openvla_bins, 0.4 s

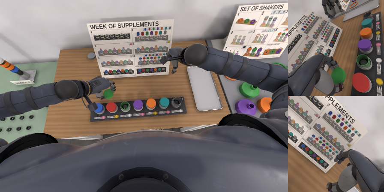R 139 -159 622, 0 36 93, -18 -92 36, 64, tips 15 7 124, 23 86 125, 7 86 125, -10 40 66, -21 39 59. L -186 -13 623, 0 36 93, -67 69 -27, 43, tips 14 -17 124, 24 -75 125, 5 -76 125, -10 -42 56, -22 -42 51. Base. Head -6 69. Camera 675, 0 -36 -93

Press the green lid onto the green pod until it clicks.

128 128 128 128 128 128 171 128 128 128 128 128 128 128 128 128 128 128 128 128 128 128 182 161 123 128 132 139 74 128 128 128 128 128 128 128 128 128 128 128 128 128 128 128 128 128 128 128 128
